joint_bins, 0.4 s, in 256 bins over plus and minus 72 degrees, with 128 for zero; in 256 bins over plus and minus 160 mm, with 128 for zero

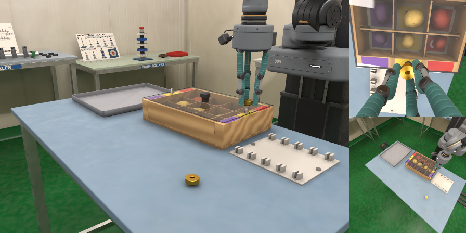R joints -39 51 13 141 -7 30 -160, 410 56 112, 1 0 -100, -64 -77 -1, 28. Torso joints 792. Base. Camera 1073 562 336, -59 -74 -32, -78 63 0

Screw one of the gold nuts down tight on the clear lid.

127 129 133 129 129 122 134 0 128 128 128 128
